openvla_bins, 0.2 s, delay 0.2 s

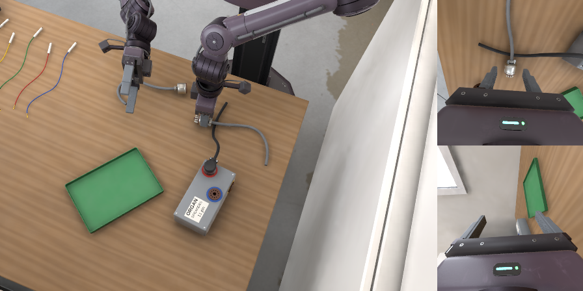R -229 -116 1064, -11 95 -30, -11 29 95, 110. L -32 -90 1153, -8 44 89, -20 87 -45, 56. Camera 1053, 5 -44 -90

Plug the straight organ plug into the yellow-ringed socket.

128 128 128 128 128 128 255 129 131 133 134 106 141 130
